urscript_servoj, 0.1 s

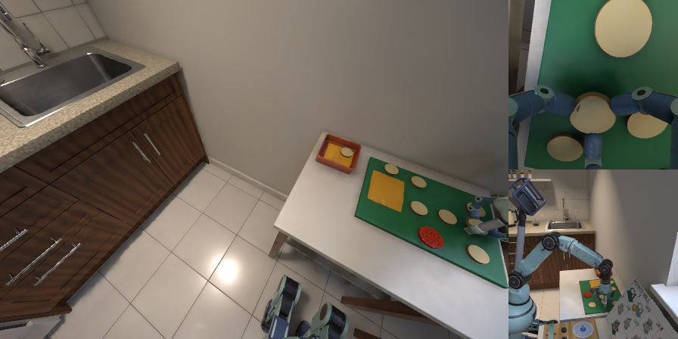R joints 25 24 80 6 63 -105, 506 -227 27, 0 -1 -100, 20 98 -1, 39, tips 0 -28 132, 23 13 132, -24 14 132. Torso joints 80. Base. Camera 66 246 514, 49 29 -82, 50 -86 0
servoj([0.4356, 0.4270, 1.4050, 0.1001, 1.0984, -1.8390])
rq_move(186)
set_thumb([0.000, -0.028, 0.132])
set_index([0.023, 0.013, 0.132])
set_middle([-0.024, 0.014, 0.132])
set_torso([0.080])
set_base([0.000, 0.000, 0.0000])

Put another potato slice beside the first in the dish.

servoj([0.4367, 0.4142, 1.3913, 0.0991, 1.1256, -1.8374])
rq_move(191)
set_thumb([0.000, -0.027, 0.132])
set_index([0.022, 0.012, 0.132])
set_middle([-0.023, 0.013, 0.132])
